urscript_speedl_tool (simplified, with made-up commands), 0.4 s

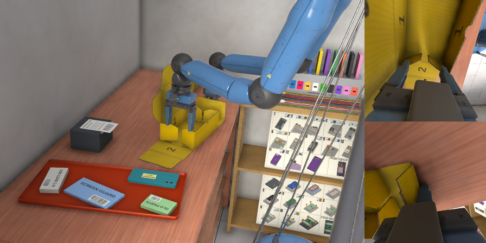R 158 712 1611, -4 100 -6, 47 7 88, 0. L 19 642 1342, 0 100 0, 88 0 -47, 80. Base. Camera 725, 2 43 90, 100 -4 0

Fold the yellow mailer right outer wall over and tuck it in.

right: speedl(in_tool([0.001, -0.013, -0.040, 0.41, 0.00, 0.01]), a=5)
right: rq_move(254)
left: speedl(in_tool([0.000, 0.000, 0.000, 0.00, 0.00, 0.00]), a=5)
left: rq_move(36)
set_base([0.000, 0.000, 0.000])
